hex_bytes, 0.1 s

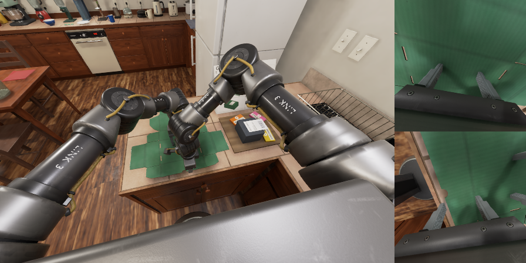R -41 608 277, -2 100 8, -21 -8 97, 70. L -92 627 414, 5 98 -19, 97 0 23, 80. Head -12 52. Camera 644, 0 79 62, 100 0 0

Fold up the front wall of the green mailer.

7FC80A8307BC7F98015D17FF80180080080080045D800800
